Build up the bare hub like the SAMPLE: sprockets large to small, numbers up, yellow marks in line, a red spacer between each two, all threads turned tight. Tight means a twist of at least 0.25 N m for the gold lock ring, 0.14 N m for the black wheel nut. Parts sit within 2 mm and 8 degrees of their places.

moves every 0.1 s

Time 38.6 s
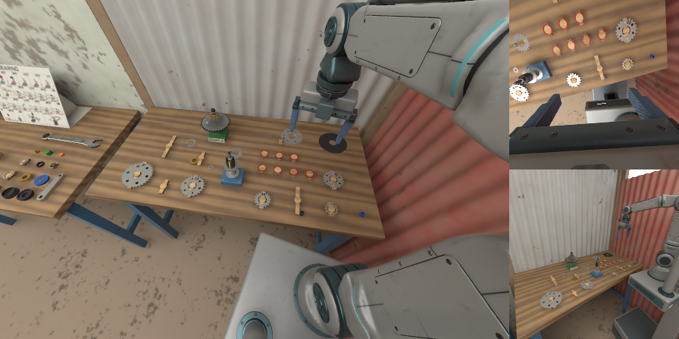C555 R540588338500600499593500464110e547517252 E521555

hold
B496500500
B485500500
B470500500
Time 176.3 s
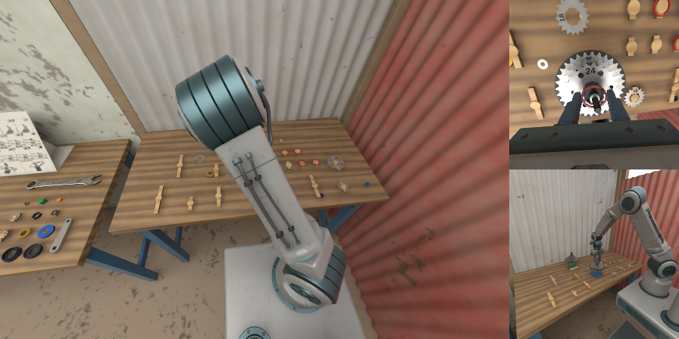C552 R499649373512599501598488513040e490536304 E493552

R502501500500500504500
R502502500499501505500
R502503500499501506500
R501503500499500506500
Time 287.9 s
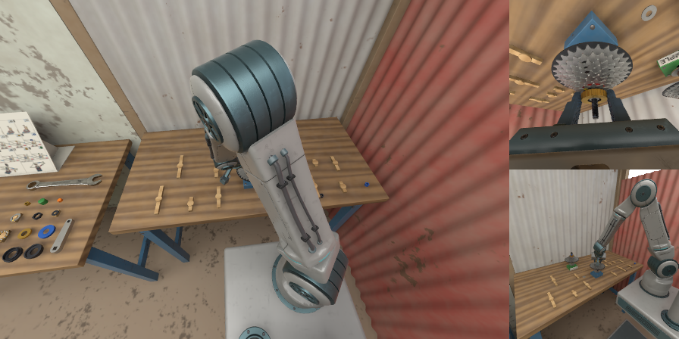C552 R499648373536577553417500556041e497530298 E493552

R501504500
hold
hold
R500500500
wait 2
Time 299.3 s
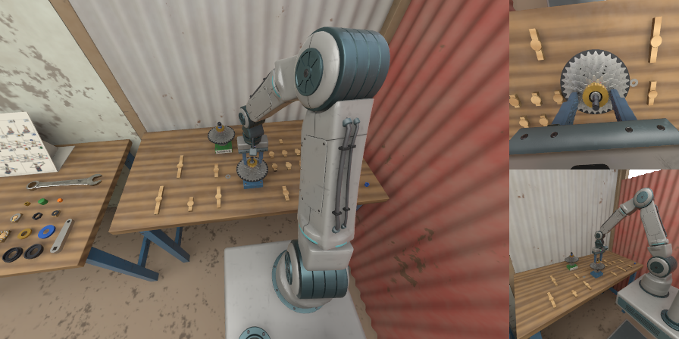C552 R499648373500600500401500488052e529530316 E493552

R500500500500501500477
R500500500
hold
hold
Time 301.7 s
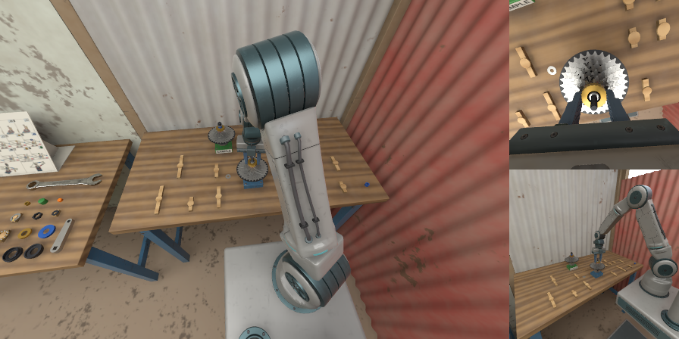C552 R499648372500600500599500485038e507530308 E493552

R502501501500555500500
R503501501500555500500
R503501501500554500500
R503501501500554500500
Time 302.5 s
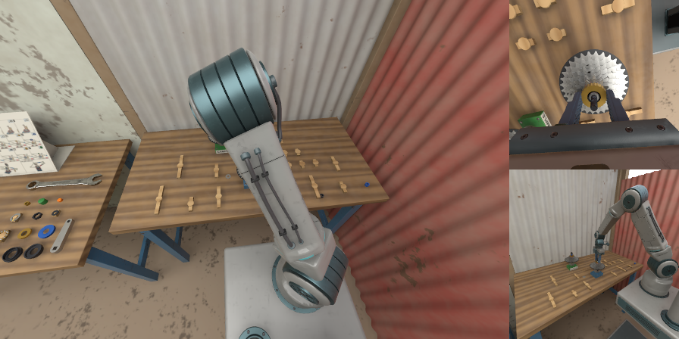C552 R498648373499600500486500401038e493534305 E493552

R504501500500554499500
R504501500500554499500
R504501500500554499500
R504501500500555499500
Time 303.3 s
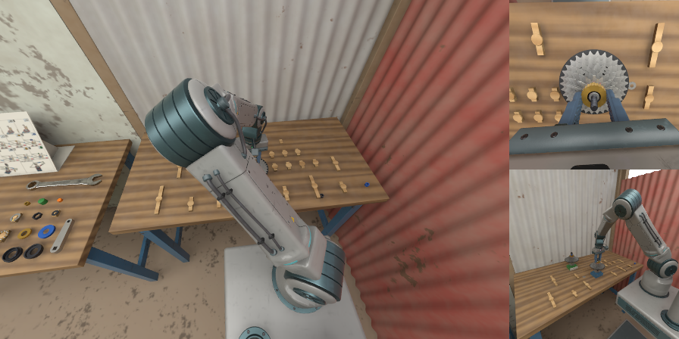C552 R498648373500600500402500481038e479542302 E493552

hold
R501500500500500500500
hold
hold
hold
R500500500
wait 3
R500500500500500500514
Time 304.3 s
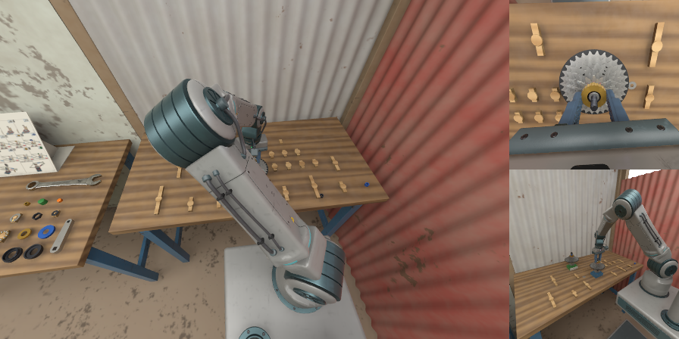C552 R498648373500600500402500481041e478542301 E493552

hold
R500500500500499500500
R502500500500484500500
R503501500500463499500
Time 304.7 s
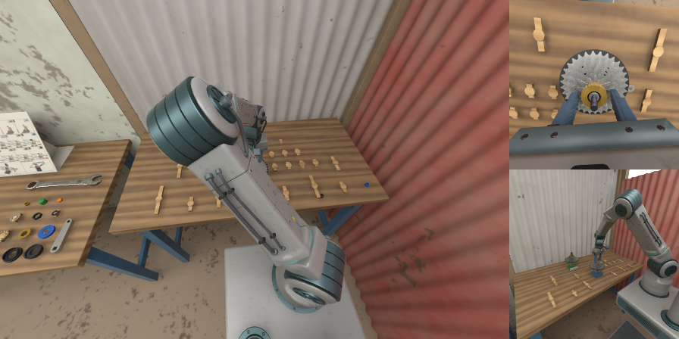C552 R499648373500600500406500467052e480541302 E493552

R503501500499449499500
R501500500499445500500
R500499500500445500500
R500499500500446500500
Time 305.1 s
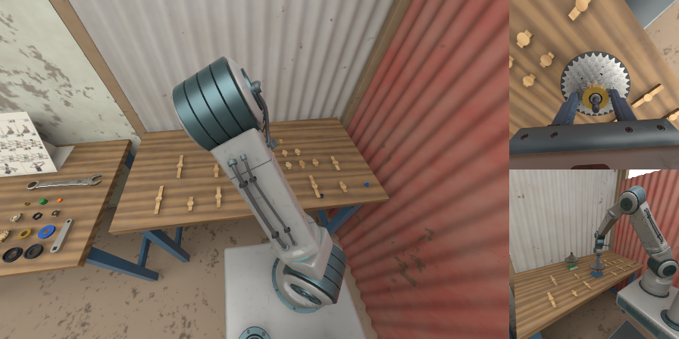C552 R499648373500600500456500410052e488536304 E493552

R500500500500446500500
R500500500500445500500
R500500500500445500500
R500500499499445500500
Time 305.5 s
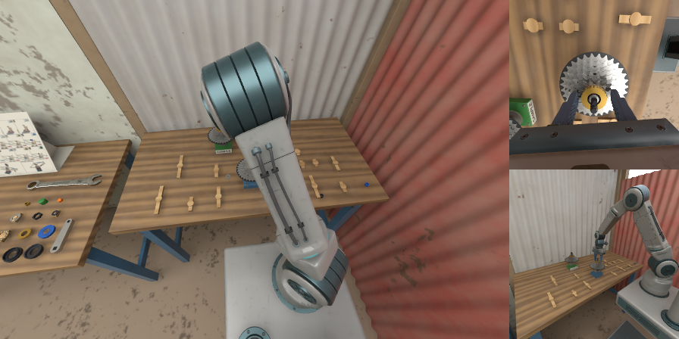C552 R499648373500600500533500406052e497533306 E493552

R500500500499445500500e514496504
R500500500500446500500
R500499500500446500500
R500499500500445500500
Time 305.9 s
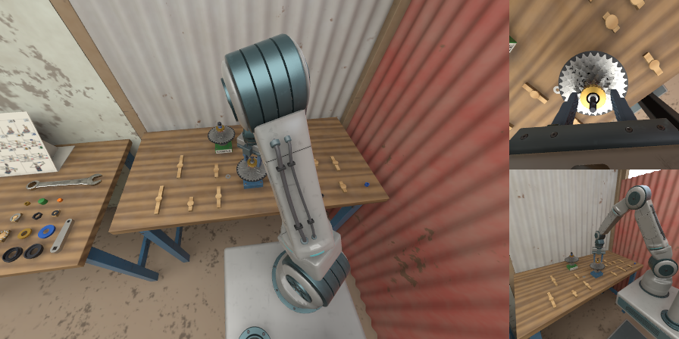C552 R499648373500600500590500456052e503531308 E493552

R500500501500445500500
R500500500500445500500
R500500500500445500500
R501500500500446500500
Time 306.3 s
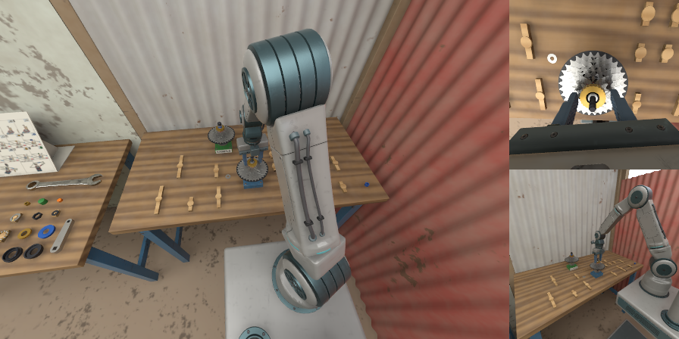C552 R499648373500600500594500533052e510530309 E493552

R500500500500446500500
R500500499500445500500
R500500500500445500500e509499503
R500500500500445500500
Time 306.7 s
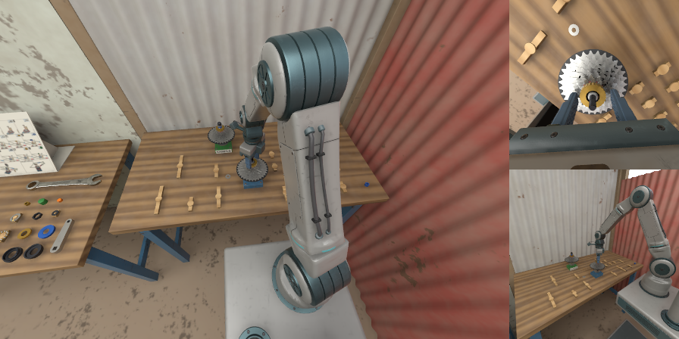C552 R499648373500600500543500590052e515530311 E493552

R500500500500445500500
R500499500501445500500
R501499500501446500500
R500500500500446499500
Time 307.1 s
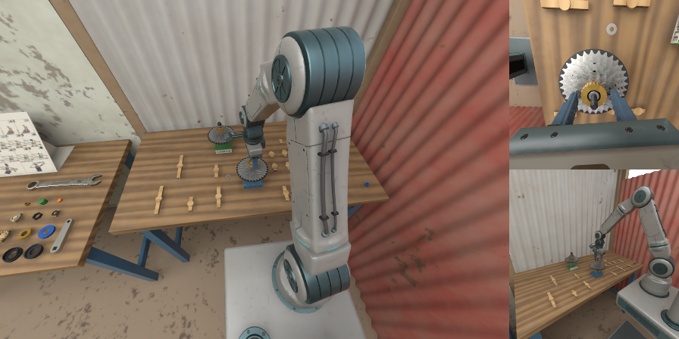C552 R499648373500600500467500594052e520529312 E493552

R500501500500445499500
R500500500500445500500
R500499500500445500500
R500499500500445500500
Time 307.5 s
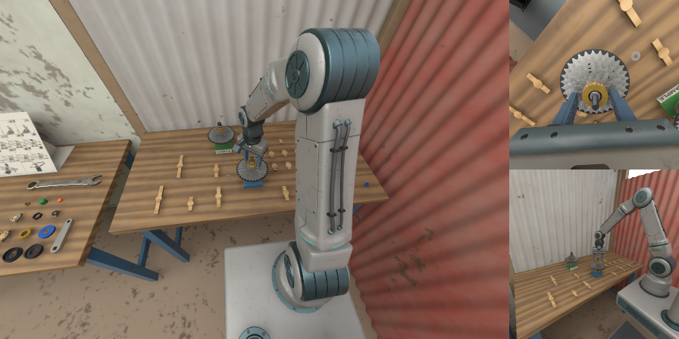C552 R499648373501600500409501542052e525530314 E493552

R500500500500445500500e510501503
R500500500500446501500
R500500500500461501500
R500500500500482500500
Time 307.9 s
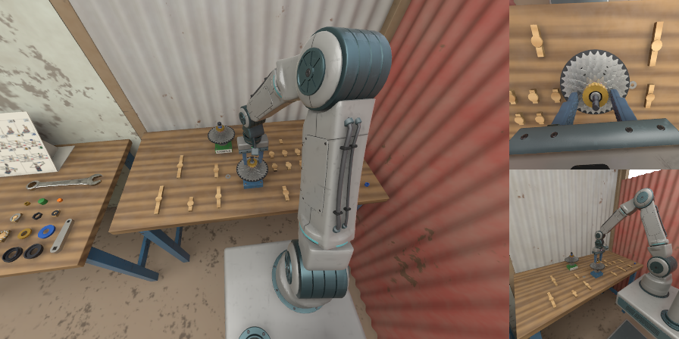C552 R499648373500600500402500480052e529530316 E493552

hold
hold
R500500500500501500477
hold
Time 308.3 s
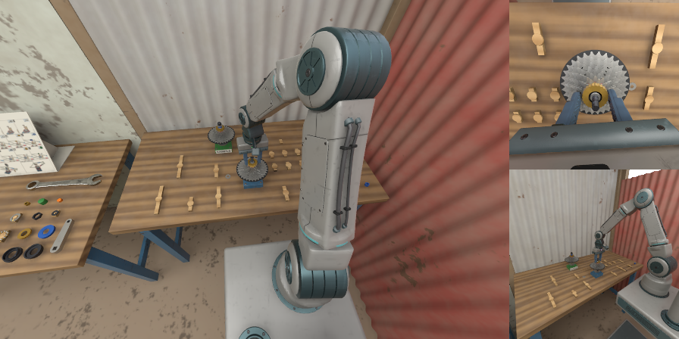C552 R498648372500600499402500479038e529530316 E493552

hold
hold
hold
R502500501500516500500
R502500501500537500500
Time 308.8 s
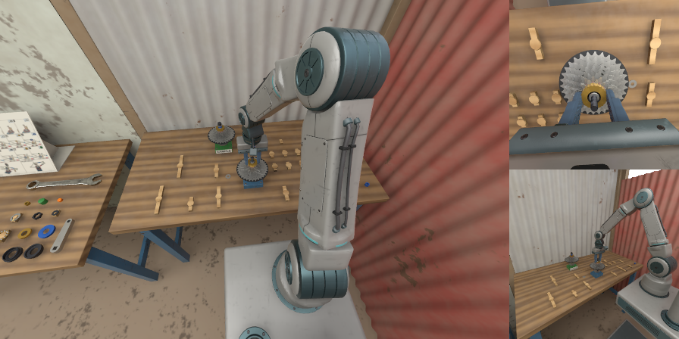C552 R499648373500600500400500494038e529530316 E493552

R502500501500551500500
R502500501500555500500
R502500501500556500500
R502500501500556500500
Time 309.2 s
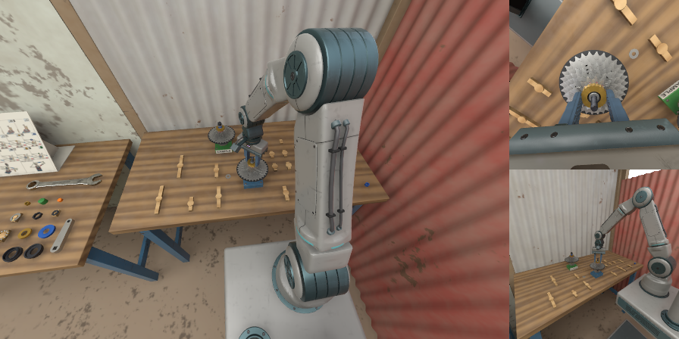C552 R499648373500600500424500565038e524530314 E493552

R502500501500556500500
R502501501500556500500
R502501501500556500500
R502501501500556500500e485500495
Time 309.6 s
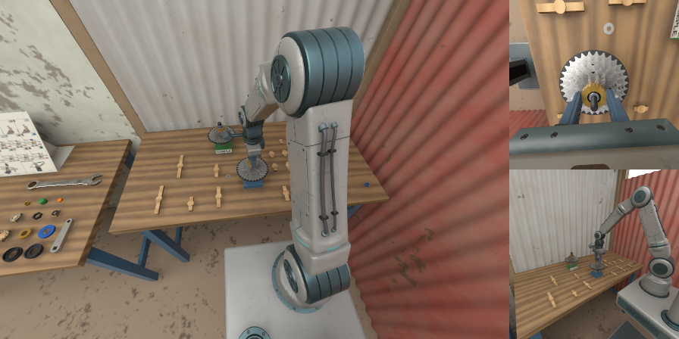C552 R499648373500600500492500600038e520529313 E493552

R502501501500556500500
R502501501500556500500
R502501501500556500500
R502501501500556500500
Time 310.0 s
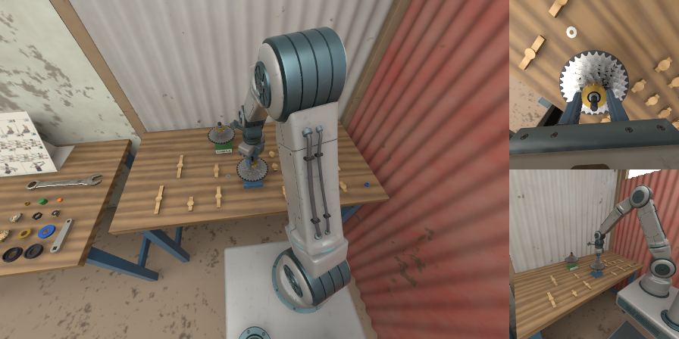C552 R499648373500600500565500576038e514529311 E493552

R502501501500556500500
R502501501500556500500
R502501501500556500500
R502501501500556500500
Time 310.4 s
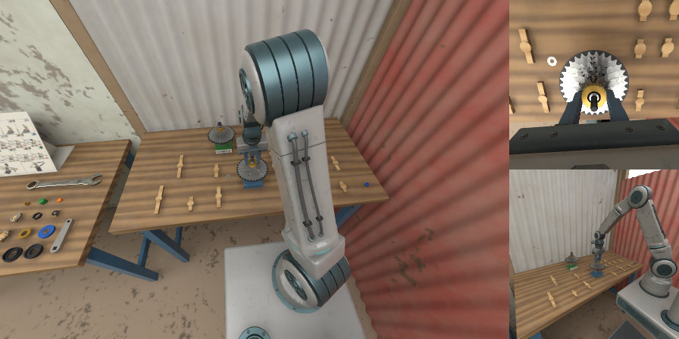C552 R499648373500600500600500507038e509530309 E493552

R502501501500556501500
R503501501500556501500e483503496
R503501501500556501500
R503501501500556500500
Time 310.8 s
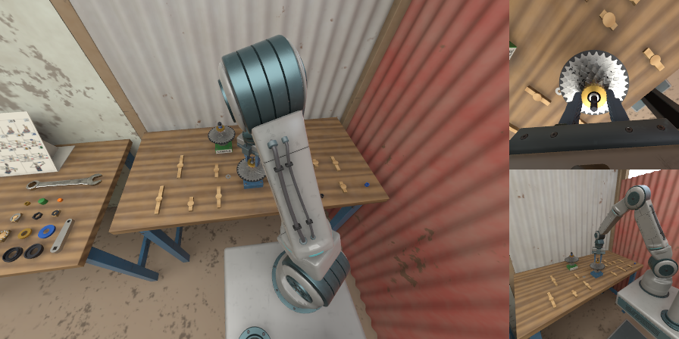C552 R499648372500600500576500435038e503531307 E493552

R503501501500556500500
R503501501500556500500
R503501501500556500500
R503501501500556500500
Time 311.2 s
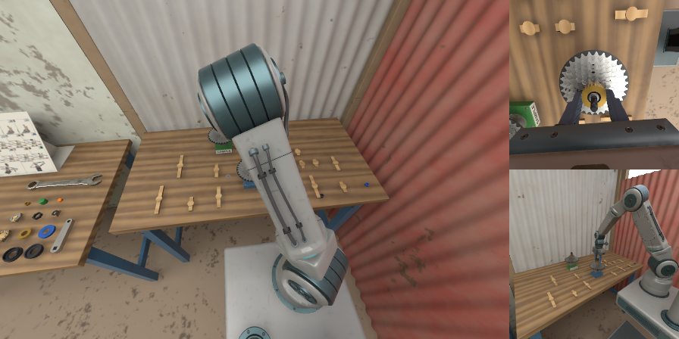C552 R499648373499600500507500400038e496533306 E493552

R503501500500556499500
R503501500500557499500
R503501500500557499500
R503501500500556499500e474514495
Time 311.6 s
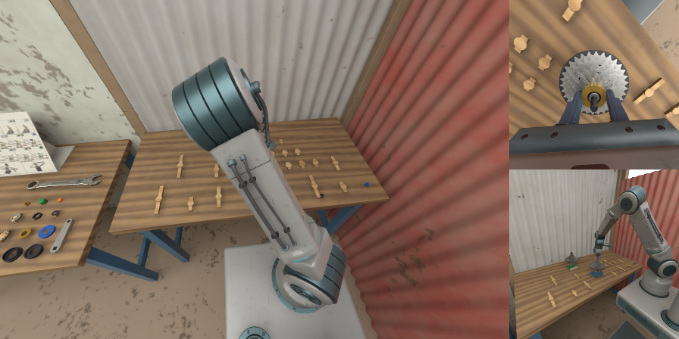C552 R498648373499600500434499425038e489536304 E493552

R503501500500556499500
R503501500500555499500
R503501500500540499500
R503501500500519499500
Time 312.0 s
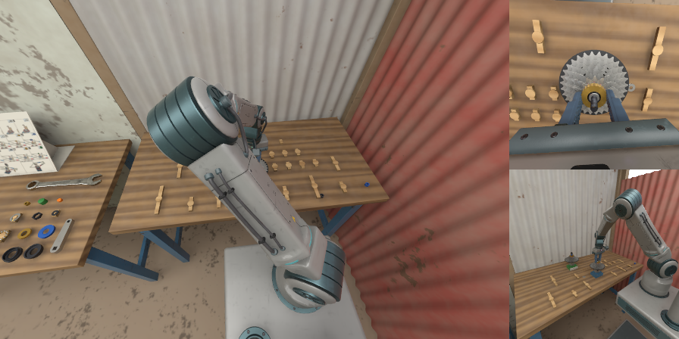C552 R498648373499600500402499479038e480541302 E493552

hold
hold
R501500500500500500500
hold
hold
hold
R500500500
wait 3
R500500500500500500514
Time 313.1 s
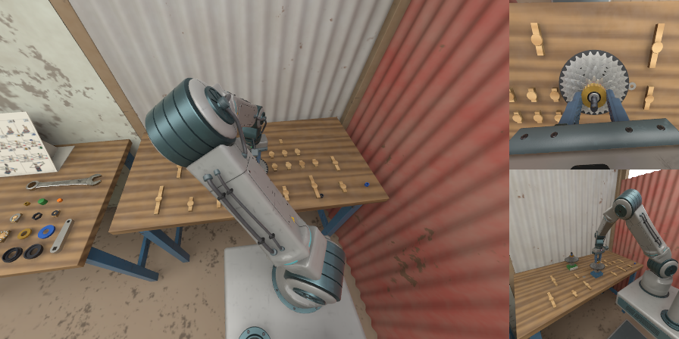C552 R498648373499600500402500480038e479542302 E493552

hold
hold
hold
R501500500500499500500
R502500500500484499500
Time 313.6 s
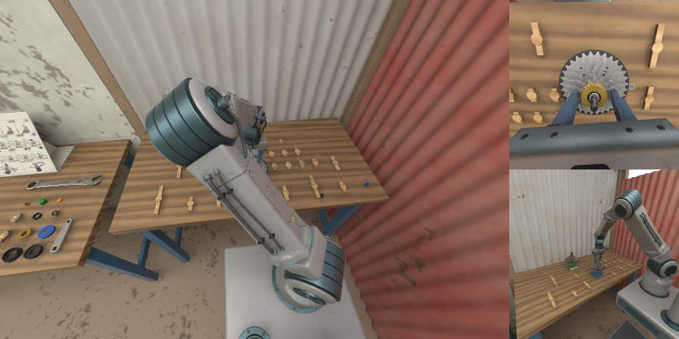C552 R498648373500600500402500478052e479542302 E493552

R503501500500463499500
R502500500500450500500
R501500500499447500500
R500500500500447500500
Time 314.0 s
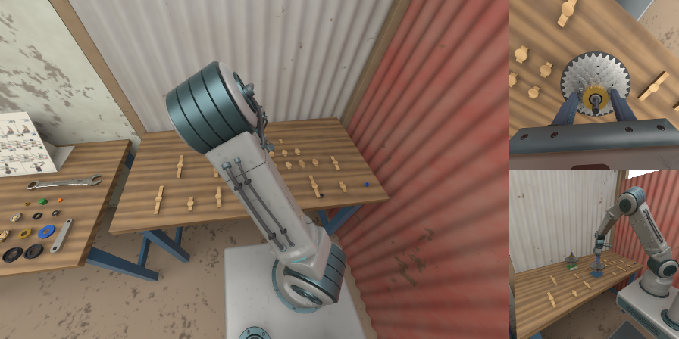C552 R499649372500600500439500420052e486537304 E493552

R500500501500447500500
R500499500500447500500
R500499500500447500500
R500500500500447500500
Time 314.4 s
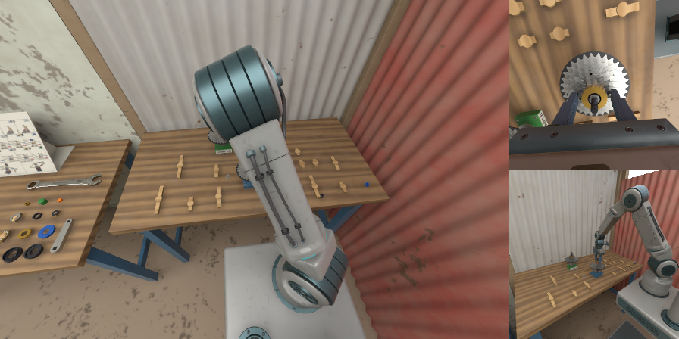C552 R499649373500600500511500401052e495534305 E493552

R501500500500447500500
R500500500499447500500
R500500500499447500500e512497504
R500500500500447500500
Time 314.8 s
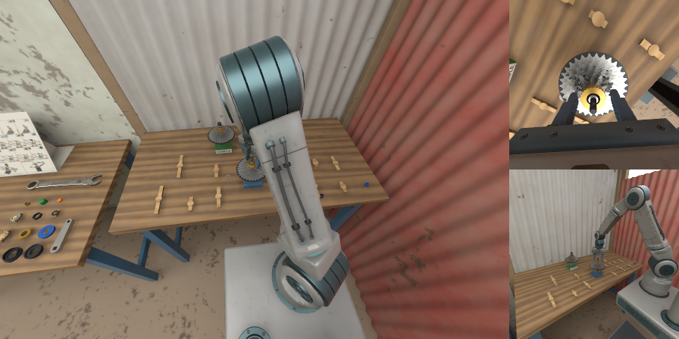C552 R499649373500600500577500436052e502532307 E493552

R500500500500447500500
R500499500500447500500
R500499500500447500500
R500500500500447500500
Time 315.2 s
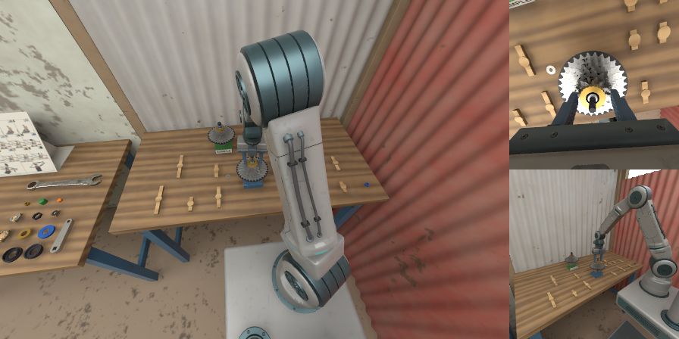C552 R499648373500600500600500507052e508530309 E493552

R500500500500447500500
R500500500500447500500
R500500500500447500500
R500500500500447500500
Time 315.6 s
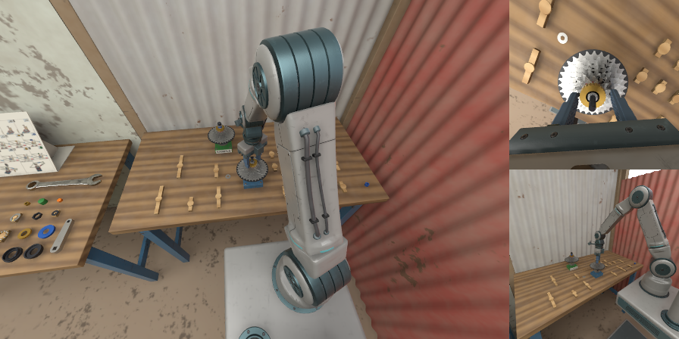C552 R499649373500600500567500574052e513530311 E493552

R500500500500447500500
R500500500500447500500e509499502
R500500500501448500500
R500500500501464500500
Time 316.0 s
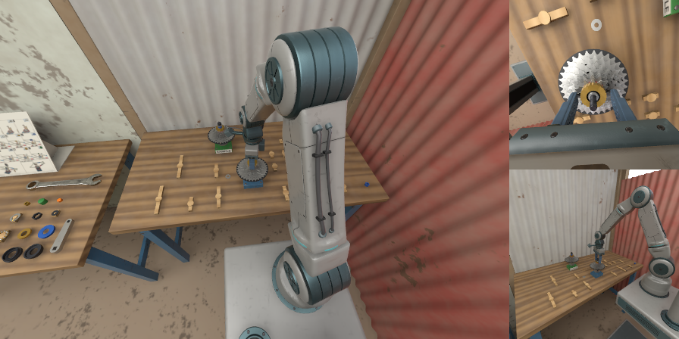C552 R499649373500600500500500600052e518529312 E493552

R500500500500484500500
hold
hold
R500499500500501500477
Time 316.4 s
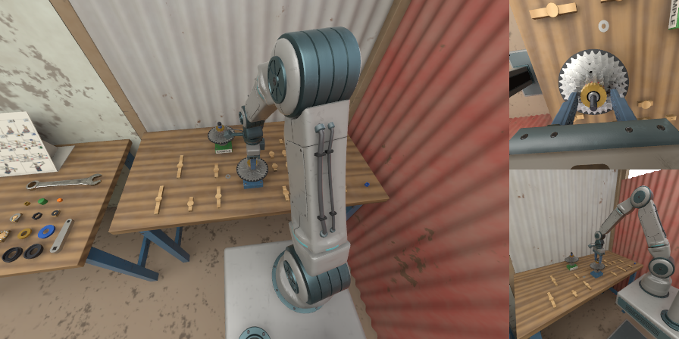C552 R499649373500600500493500600052e518529312 E493552

hold
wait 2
R500500500500501500500
R500500500500517500500
R500500500500538500500
